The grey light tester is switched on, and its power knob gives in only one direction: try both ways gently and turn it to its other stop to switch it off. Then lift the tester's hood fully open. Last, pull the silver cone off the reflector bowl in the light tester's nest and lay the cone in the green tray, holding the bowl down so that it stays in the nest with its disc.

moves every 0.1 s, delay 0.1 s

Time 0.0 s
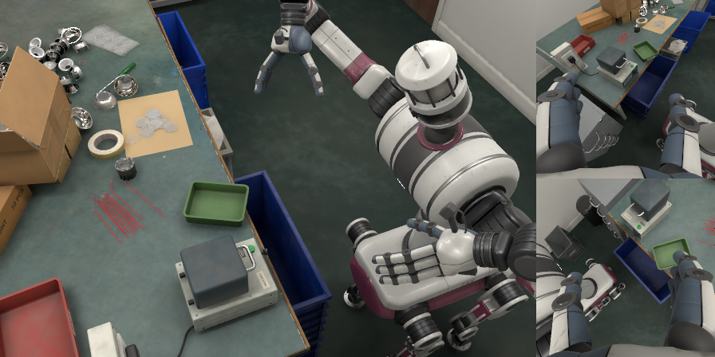C549 R513696486496581442405515528126t500425645i523574647m500574647r477574647e530703576 L563702377425554540556518581126t500576645i523426647m500426647r477426647e658722322

hold
Ri500503499r500503499
Ri500511495r500511495
Ri500517491r500517491
Ri500519489r500519489
Ri500514491r500514491
Ri500512491r500512491
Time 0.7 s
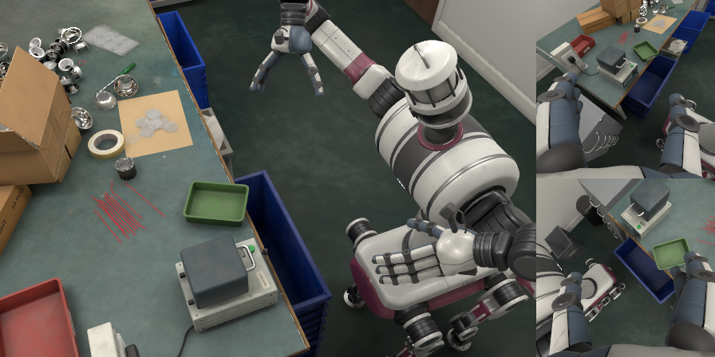C549 R513696486496581442405515528126t500425645i523591638m500574647r477591638e530703576 L563702377425554540556518581126t500576645i523426647m500426647r477426647e658722322

Ri500509493r500509493
hold
Ri500504497r500504497
Li500498499r500498499
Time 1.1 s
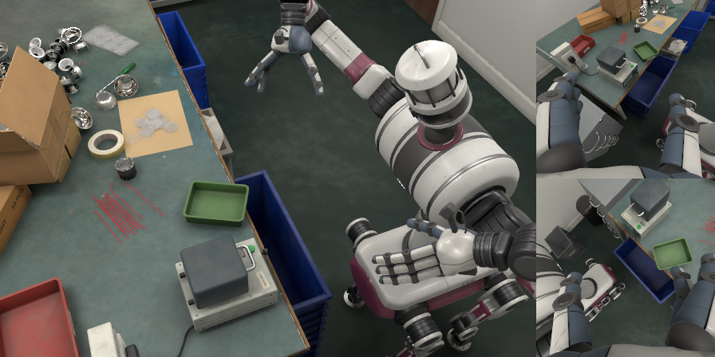C549 R513696486496581442405515528126t500424645i523602629m500574647r477602629e530703576 L563702377425554540556518581126t500576645i523426647m500426647r477426647e658722322

Li500490495r500490495
Li500486493r500486493
Li500480489r500480489
Li500484491r500484491
Li500487491r500487491
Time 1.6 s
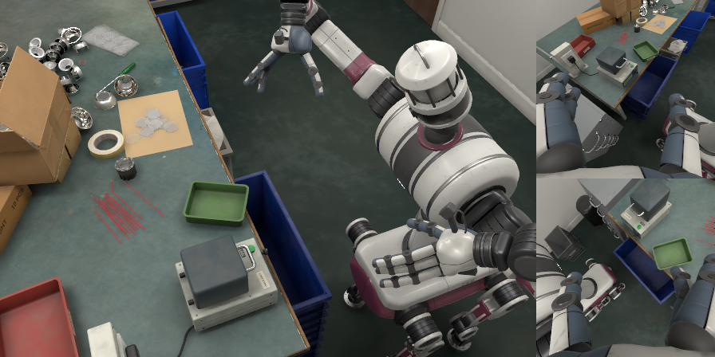C549 R513696486496581442405515528126t500424645i523603629m500574647r477603629e530703576 L563702377425554540556518581126t500576645i523409638m500426647r477409638e658722322

Li500491492r500491492
hold
Rt500501500m500499500 Lt500499500m500501500
R499505498498500501500t500509500m500491500 L498501500t500491500m500509500
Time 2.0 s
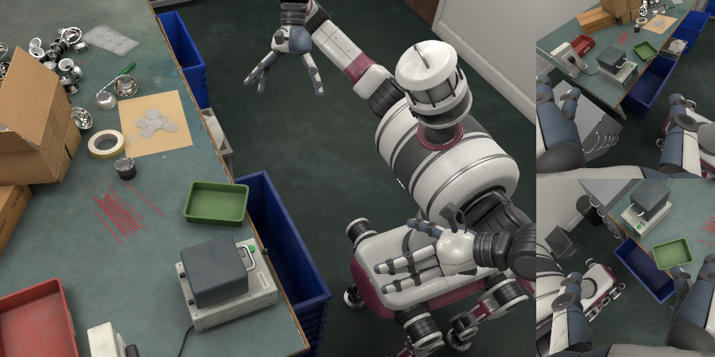C549 R513696486496581442405515528126t500424645i523603629m500574647r477603629e530703576 L563702377425554540556518581126t500576645i523399630m500426647r477399630e658722322

R497513495496499501500t500512500m500488500 L495504500t500488500m500512500
R493526489491497503500t500511500m500489500 L490508500501499501500t500489500m500511500
R489539483487496505500t500509499m500490499 L484513499t500491499m500511499
R489547480484495506500t500507499m500489499 L479517498502498501500t500492500m500510500
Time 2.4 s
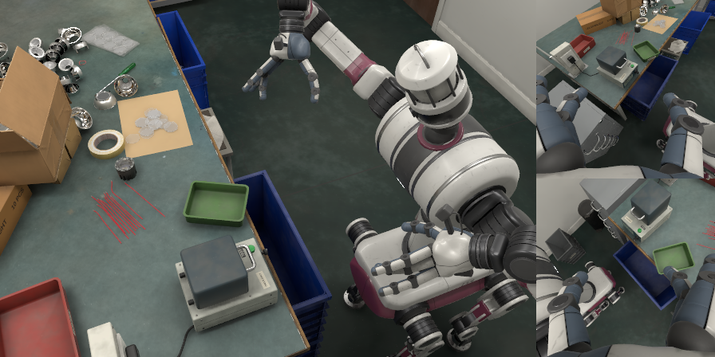C549 R511703482495576435404515524107t500436645i523603629m500561647r477603629e532711581 L560704377425553540555517582108t500564645i523398629m500438647r477398629e657723322

R490550478483495507500t500506500m500489500 L475521498502498502500t500493500m500504500
R491551476483495508500t500506500m500488500 L473522498502498502500t500494500m500503500
R492551475483495509500t500507500m500487500 L472522498502498502500t500500501i500500501m500510501r500500501
R492551475483495510500t500508500m500488500 L472523499502497502500t500487502i500502502m500531498r500502502
